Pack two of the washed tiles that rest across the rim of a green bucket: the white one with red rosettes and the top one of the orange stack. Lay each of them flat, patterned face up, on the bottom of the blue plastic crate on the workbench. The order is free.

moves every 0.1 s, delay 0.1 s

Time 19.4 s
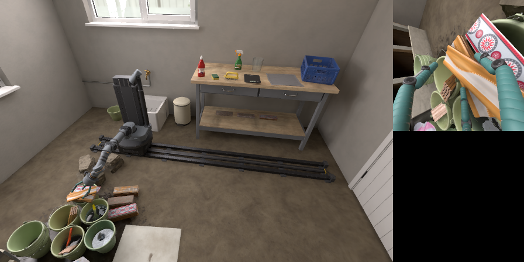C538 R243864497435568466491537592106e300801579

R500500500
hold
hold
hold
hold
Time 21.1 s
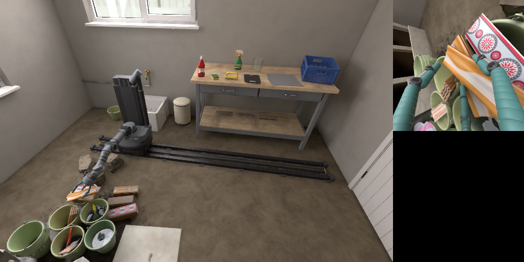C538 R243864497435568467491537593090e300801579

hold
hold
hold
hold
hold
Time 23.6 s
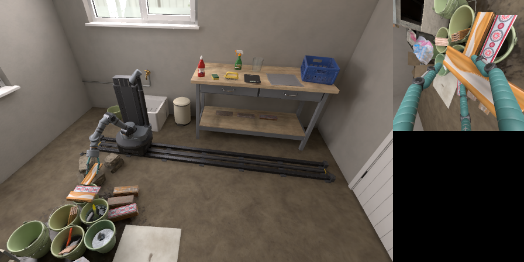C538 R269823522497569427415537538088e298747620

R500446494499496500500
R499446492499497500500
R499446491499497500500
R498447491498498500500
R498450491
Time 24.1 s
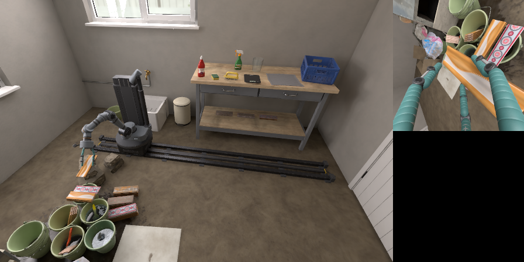C538 R269794519503569428412536532088e296743624

R499455492
R499464493
R499473494
R500486496
hold
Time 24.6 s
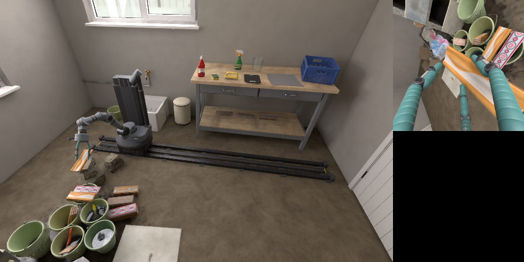C538 R269775516503569427412536531088e291745619

hold
hold
hold
R500497501
R500493501e500495499
R500488500e501489499
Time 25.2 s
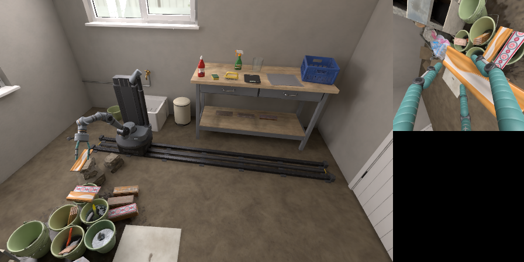C538 R269775516503568427412537531088e291746619

R500484500e501484499
R500481500e500481499
R500478500e499480499
R500474501e498481498
R500476501e498481499
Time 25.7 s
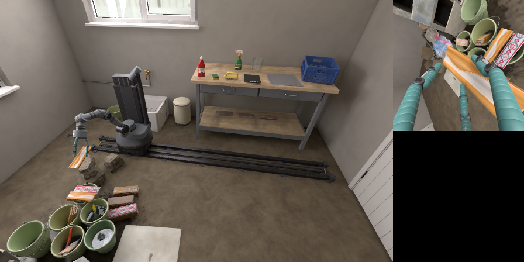C538 R269765516503568427412537531088e291737619

R500479500e499481500
R500481500e500481500
R500481500e500481500
R500480500e500481500
R500481501e500481500
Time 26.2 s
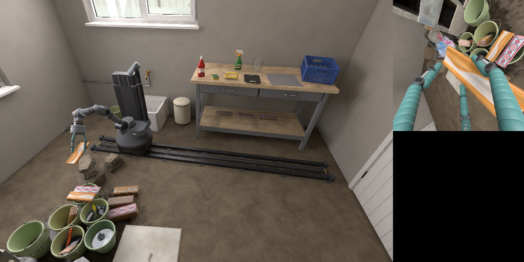C538 R269754516503568427412537530088e291727618

R500481501e500481500
R500481500e500481500
R500481500e500481500
R500481500e500481500
R500479501e499481499
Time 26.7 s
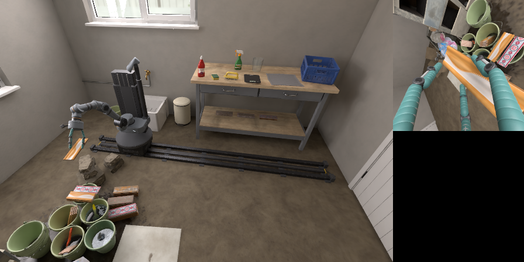C538 R269743516503568427412537530088e291716618

R500479501e499481499
R500480500e500481500
R500481500e500480500
R500482501e501480500
R500480501e500480500
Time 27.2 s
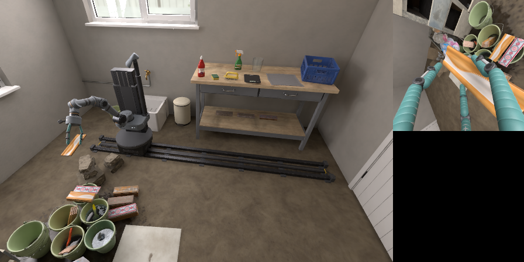C538 R269733516503568427412537530088e291706618

R500479500e499481499
R500480500e500481500
R500481500e500481500
R500481501e500480500
R500480501e500480500
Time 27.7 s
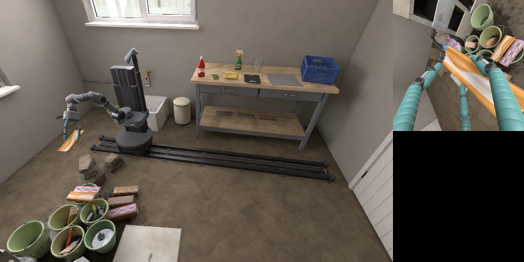C538 R269722516503568427412537530088e291695618

R500479500e500480500
R500479500e500480499
R500480501e500480500
R500482501e500480501
R500485500e501480502
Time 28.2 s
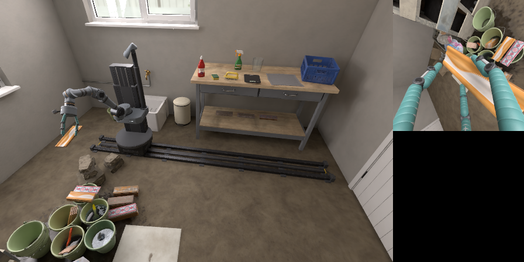C538 R269711516503568427412537530088e291684618

R500489500e502483502
R500493501e501490501
hold
R501498500
hold
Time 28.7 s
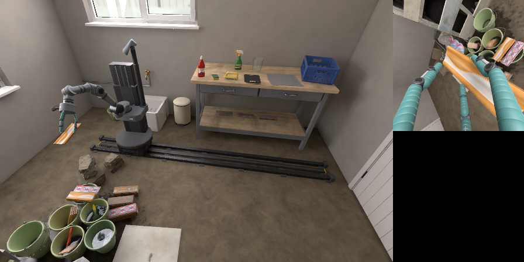C538 R269706516503568427412537530088e291677619

hold
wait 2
R500496501e500497499
R500491501e500492499
R500487500e499487500
R500483500e499483500
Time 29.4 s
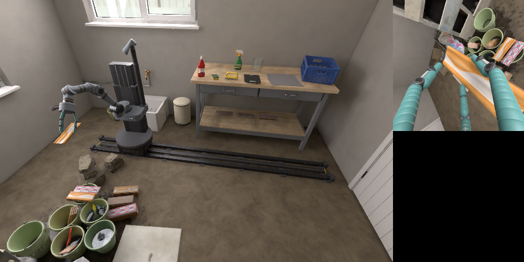C538 R269705516503568427412537530088e291676619

R500479501e500481499
R500475501e499481498
R500475501e497481498
R500477500e498481499
R500479500e500481500
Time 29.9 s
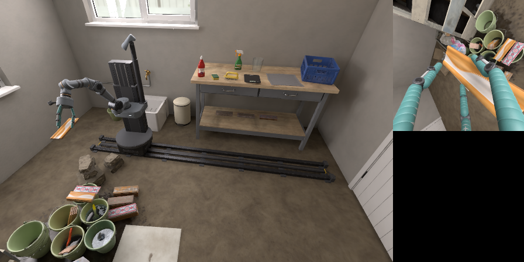C538 R269693516503568427412537531088e291666618

R500480500e500481500
R500481501e500480500
R499480501e500480500
R500478501e499480499
R500479500e499481500
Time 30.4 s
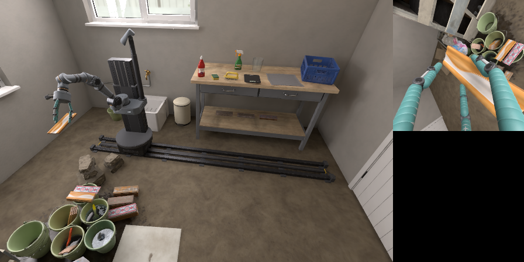C538 R269682516503568427412537530088e291655618

R500481500e500481500
R500481500e500481500
R500481501e500481500
R500481501e500481500
R500480501e500481500
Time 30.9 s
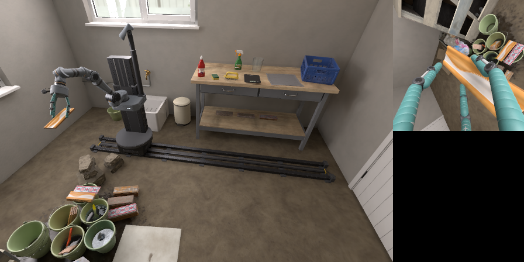C538 R269671516503568427412537530088e291645618

R500481501e500481500
R500481500e500481500
R500481500e500480500
R500480501e500480500
R500479501e500481500
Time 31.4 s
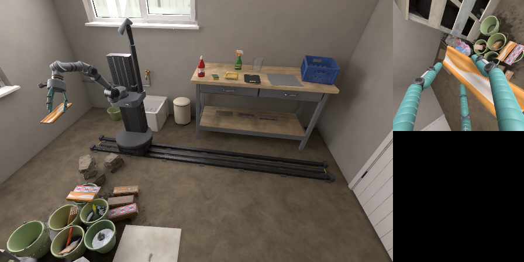C538 R269661516503568427412537530088e291634618

R500481500e500481500
R500480500e500481500
R500480501e500480500
R500480501e500480500
R500480500e500480500
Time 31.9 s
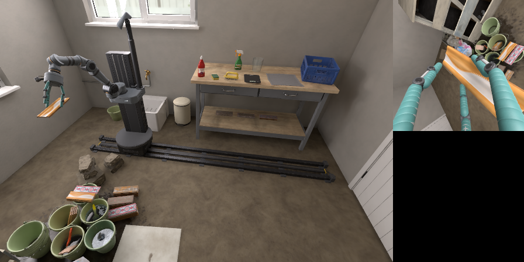C538 R269650516503568427412537530088e291623618

R501479500e500480500
R500480501e500480500
R500482501e501480501
R500486500e502480502
R501490500e502486501
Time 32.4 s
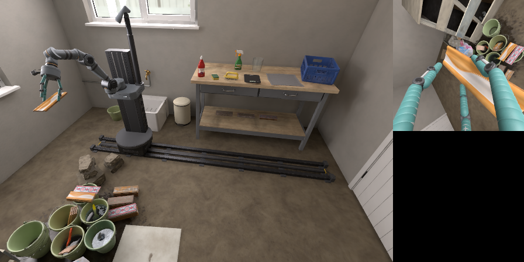C538 R269640516503568427412537530088e291612619

Re501494500
hold
hold
hold
hold
B500501501
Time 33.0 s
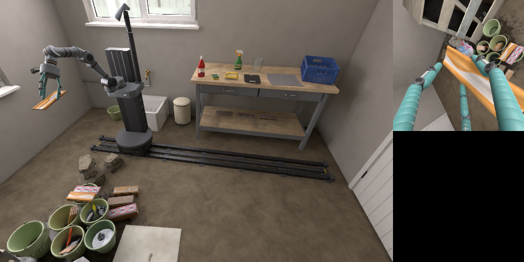C538 R269638516503568427412537530088e292608619

B500504504
B500508509
B500512513
B501516516
B502520520
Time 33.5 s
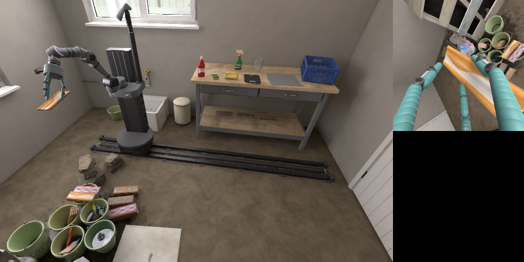C538 R279638514506568427411537528088e297608618

R500499500 B501524524
B502528527
B504531531
B504535534
B505539537
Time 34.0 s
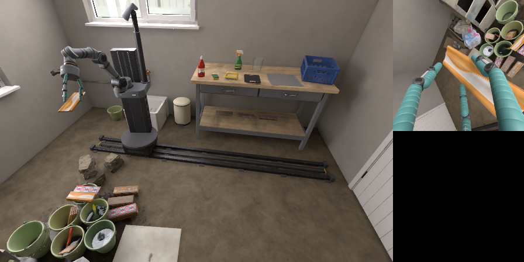C538 R313638509513568428409537518088e319608614

B508543540
B510546544
B511550546
B514553548
B518555550
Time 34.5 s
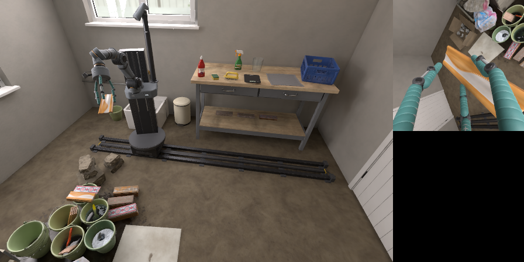C538 R371638505525568431407537503088e357608610

B521557553
B524559555
B528561556
B531562557
B535562558
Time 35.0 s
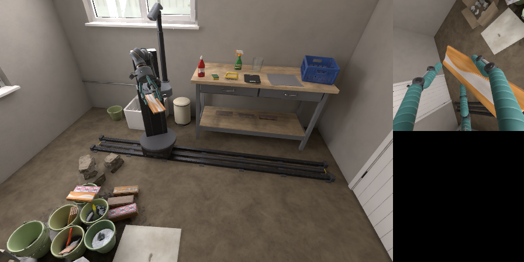C538 R445637506538568438408537484088e409608607

B539561558
B541560559
B544558560
B547556560
B549554559
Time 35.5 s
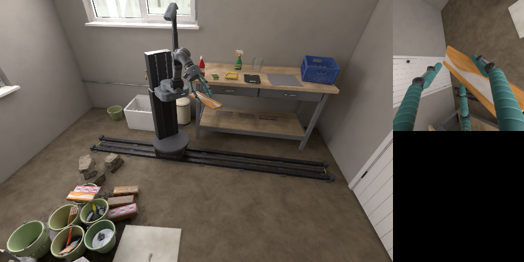C538 R526637517552568448415537463088e467608608

B551550558
B552547557
B552544556
B553539555
B552535554
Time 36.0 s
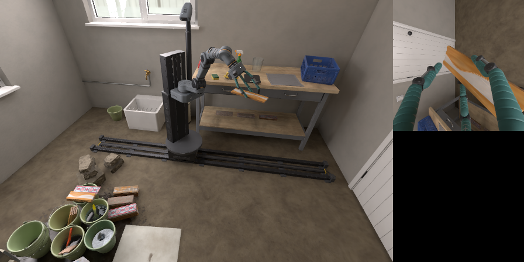C538 R599637536562568461425537445088e522608613

B550532552
B549528549
B548525547
B545521544
B542518542
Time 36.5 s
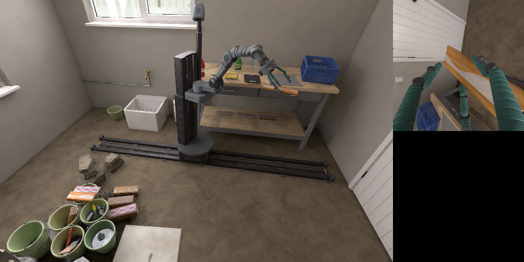C538 R655638558568568473437537432088e566608620

B539516539
B536512536
B532510533
B528509529
B525506525
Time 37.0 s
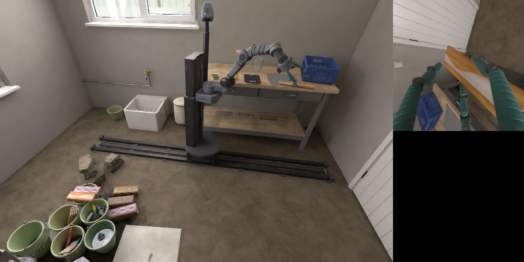C538 R690638578571568483447537424088e595608627

B522505522
B518504519
R499499501 B514503515
B510502510
B506501506
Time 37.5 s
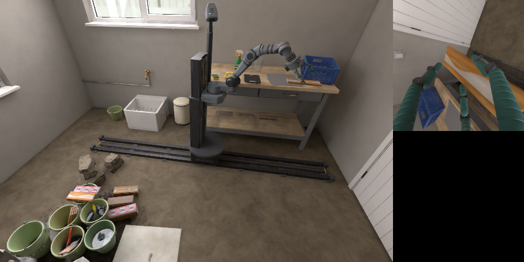C538 R707638589572568489453537420088e609608631

hold
B502500503
B505500505
B509502509
B512503513
